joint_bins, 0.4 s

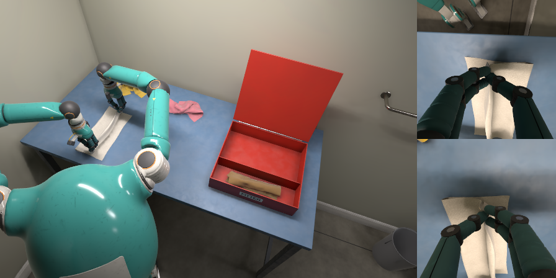R joints 115 49 -89 70 -77 86 -5, 599 -160 56, -5 -5 -100, -64 -76 7, 0, tips 0 -7 146, 12 5 148, -12 4 148. L joints 117 43 -82 112 -79 79 142, 389 -6 59, -5 -5 -100, 65 76 -7, 0, tips 0 7 146, 12 -2 147, -12 -3 147. Torso joints 417. Base. Camera -410 -204 1053, 55 -26 -79, -35 -94 7

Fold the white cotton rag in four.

120 125 123 128 124 127 129 0 128 128 128 128 128 128 128 128 128 113 124 125 128 119 113 128 0 128 128 128 128 128 128 128 128 128 128 128 128 128
